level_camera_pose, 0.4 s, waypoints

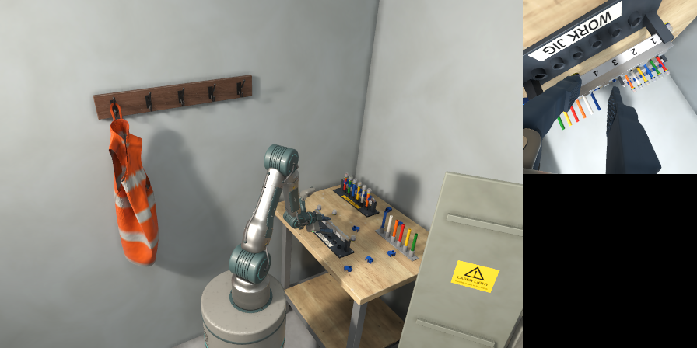R 325 1103 1502, 73 44 52, -12 -67 73, 46. Base. Camera 1218, 0 49 87, 100 0 0
R581776625573544552488433573046 B500500500

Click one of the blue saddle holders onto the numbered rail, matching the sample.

R582775625557564551461466586046
